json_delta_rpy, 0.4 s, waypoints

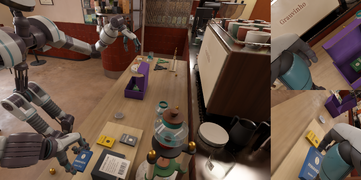R 591 -483 117, 34 -4 -94, 12 99 0, 57, tips 21 5 153, 22 108 155, 9 56 79. L 683 380 304, 9 0 -100, -96 27 -9, 68, tips 22 -14 153, 30 -102 154, 6 -102 155. Base. Camera 853 -775 693, -9 82 -57, 99 12 1

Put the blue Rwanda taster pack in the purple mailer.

{"right": {"position": {"x": 0.3, "y": 1.6, "z": 22.6}, "grip": 0.35, "thumb": {"thumb_x": 0.2, "thumb_y": 9.4, "thumb_z": 0.3}, "index": {"index_x": 0.4, "index_y": -8.2, "index_z": 0.5}, "middle": {"middle_x": 0.0, "middle_y": 0.1, "middle_z": 0.0}}, "left": {"position": {"x": 0.2, "y": -0.2, "z": 0.1}, "grip": 0.58, "thumb": {"thumb_x": 0.0, "thumb_y": 0.1, "thumb_z": 0.0}, "index": {"index_x": 0.0, "index_y": 0.1, "index_z": 0.0}, "middle": {"middle_x": 0.6, "middle_y": 0.1, "middle_z": -0.4}}, "base": {"forward": 0.1, "left": 0.0, "turn_left": 0.0}}
